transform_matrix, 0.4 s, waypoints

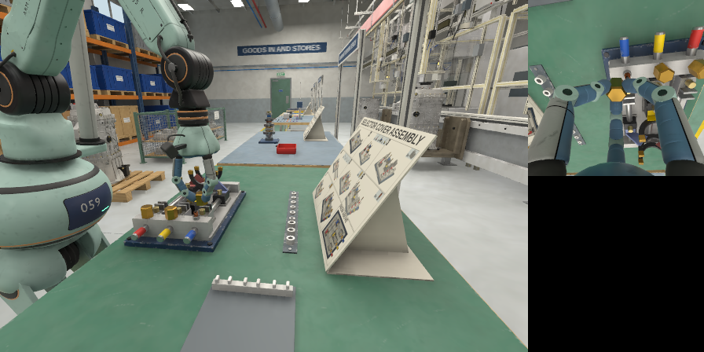R 435 -76 925, 1 0 -100, -80 60 -1, 17, tips 0 -16 146, 14 9 146, -15 9 145. Base. Camera 646 -556 1120, -14 95 -29, 99 14 -2
matrix: -0.601 -0.799 0.010 0.435 -0.799 0.601 -0.003 -0.076 -0.004 -0.010 -1.000 0.925; gripper: 0.017; thumb: 0.000 -0.016 0.146; index: 0.014 0.009 0.146; middle: -0.015 0.009 0.145
base: 0.000 0.000 0.000

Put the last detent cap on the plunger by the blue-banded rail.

matrix: -0.488 -0.873 -0.004 0.417 -0.873 0.488 0.005 -0.073 -0.002 0.006 -1.000 0.914; gripper: 0.003; thumb: 0.000 0.000 0.137; index: -0.008 -0.005 0.131; middle: 0.006 -0.002 0.132
